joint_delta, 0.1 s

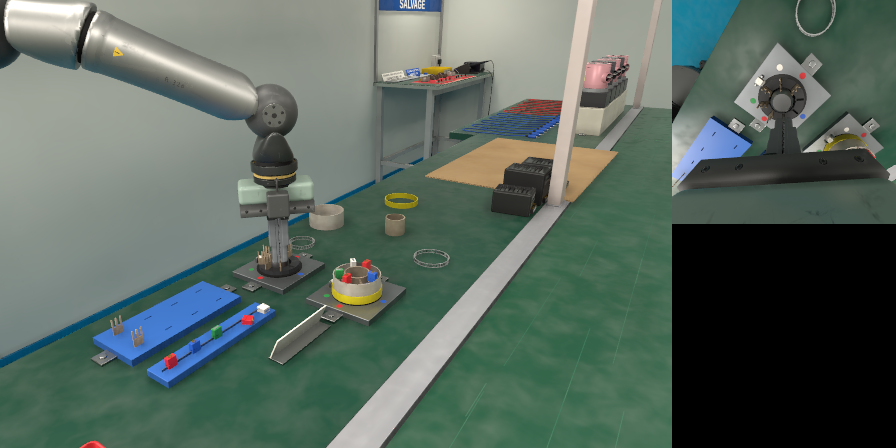R joints 38 40 -2 75 2 65 -87, 510 -394 49, 0 0 -100, 72 -70 0, 1. Torso joints 331. Base. Camera -23 -879 386, 76 53 -37, 57 -82 -1

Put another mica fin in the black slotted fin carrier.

R500501500503500496500499 B500500500
